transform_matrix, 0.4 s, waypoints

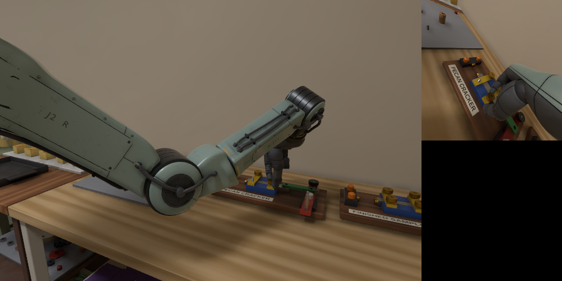R 687 -291 71, 0 0 -100, 87 49 0, 17, tips 20 32 148, 20 85 151, 8 52 90, -13 48 80. Base. Camera -17 -432 362, 87 43 -24, 44 -90 0
matrix: -0.490 0.871 0.004 0.687 0.872 0.490 0.000 -0.291 -0.002 0.003 -1.000 0.071; gripper: 0.017; thumb: 0.020 0.032 0.148; index: 0.020 0.085 0.151; middle: 0.008 0.052 0.090; ring: -0.013 0.048 0.080
base: 0.000 0.000 0.000

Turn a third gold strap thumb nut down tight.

matrix: -0.487 0.874 0.001 0.705 0.874 0.487 -0.002 -0.274 -0.002 -0.001 -1.000 0.070; gripper: 0.015; thumb: 0.019 0.032 0.149; index: 0.020 0.081 0.150
base: 0.000 0.000 -0.001
